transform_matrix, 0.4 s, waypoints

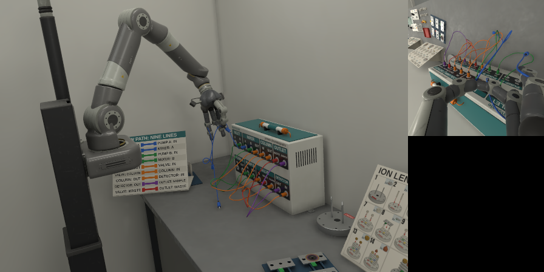R 562 44 319, 11 -57 -81, -1 81 -58, 0, tips 0 -9 160, 30 96 176, 0 8 163, -30 94 176. Base. Camera -117 -1414 689, 36 90 -25, 91 -39 -11
matrix: -0.994 -0.013 0.106 0.562 -0.072 0.815 -0.575 0.044 -0.079 -0.579 -0.811 0.319; gripper: 0.000; thumb: 0.000 -0.009 0.160; index: 0.030 0.096 0.176; middle: 0.000 0.008 0.163; ring: -0.030 0.094 0.176
base: 0.000 0.000 0.000

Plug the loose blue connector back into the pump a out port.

matrix: -0.996 0.002 0.089 0.562 -0.055 0.778 -0.626 0.031 -0.070 -0.629 -0.774 0.371; thumb: 0.000 0.001 0.153; index: 0.030 0.095 0.176; middle: 0.000 -0.008 0.153
